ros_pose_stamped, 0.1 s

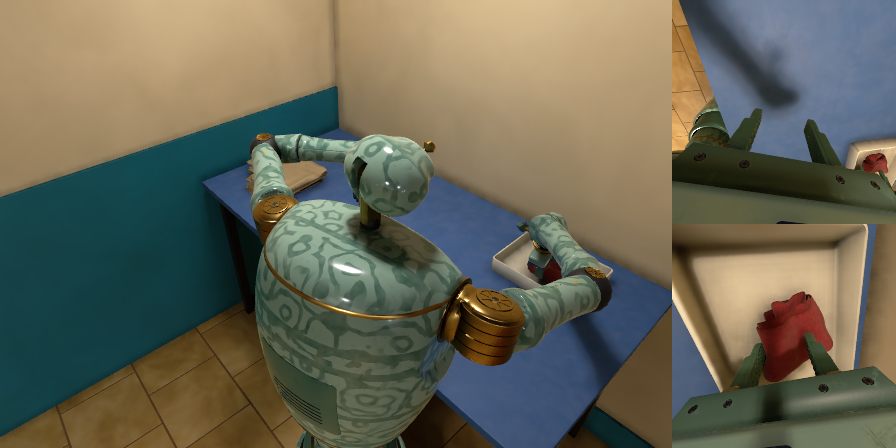R 685 -213 850, 40 -5 -91, 91 -11 41, 55. L 425 222 1002, 8 -5 -100, 87 -49 9, 60. Base. Camera -451 -370 1778, 61 52 -61, 63 -78 -4
right_pose: {position: {x: 0.6852, y: -0.2134, z: 0.8500}, orientation: {x: 0.733, y: 0.648, z: 0.137, w: 0.156}}
right_gripper: {position: 0.0552}
left_pose: {position: {x: 0.4249, y: 0.2215, z: 1.0018}, orientation: {x: 0.863, y: 0.504, z: 0.021, w: 0.039}}
left_gripper: {position: 0.0597}
base: {forward: 0.0000, left: 0.0000, turn_left: 0.000}

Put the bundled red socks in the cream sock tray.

right_pose: {position: {x: 0.6799, y: -0.2122, z: 0.8693}, orientation: {x: 0.734, y: 0.650, z: 0.129, w: 0.148}}
left_pose: {position: {x: 0.4249, y: 0.2217, z: 1.0016}, orientation: {x: 0.863, y: 0.504, z: 0.021, w: 0.039}}
